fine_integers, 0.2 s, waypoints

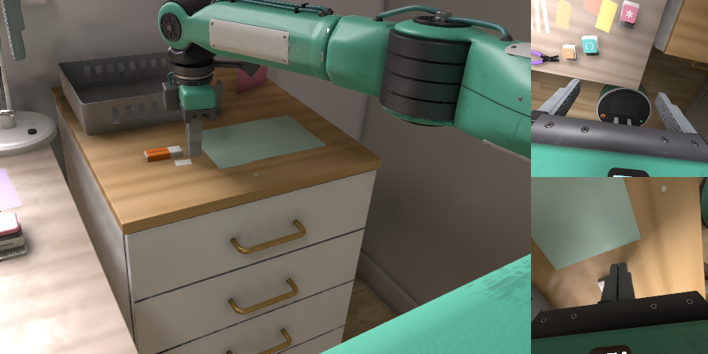R 822 -146 25, 0 -1 -100, -98 22 0, 1. L 673 168 271, 0 0 -100, 0 -100 0, 110. Camera 126 163 442, 71 -47 -52, -51 -86 6
82233,-14611,2543,19588,-24408,147,56,67255,16832,27078,-31409,-17,42,11000

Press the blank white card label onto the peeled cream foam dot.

82252,-14652,1186,19501,-24306,291,528,67250,16832,27081,-31405,-20,27,11000
